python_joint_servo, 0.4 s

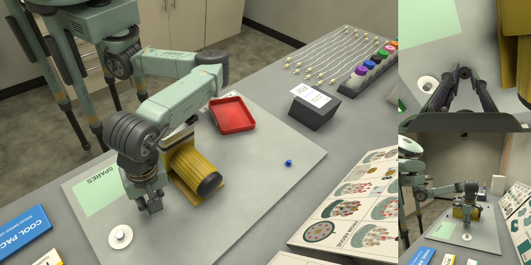R joints -10 103 78 92 77 101 -56, 643 -322 35, 0 1 -100, 48 88 0, 23. Torso joints 600. Base. Camera 879 -473 574, -38 56 -74, 81 58 2
arm.servo_j([-0.168, 1.791, 1.367, 1.600, 1.339, 1.769, -0.975])
arm.gripper.move(0.023)
torso.move(0.600)
base.move(0.000, 0.000, 0.000)

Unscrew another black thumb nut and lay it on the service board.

arm.servo_j([-0.168, 1.788, 1.369, 1.603, 1.342, 1.765, -0.965])
arm.gripper.move(0.036)
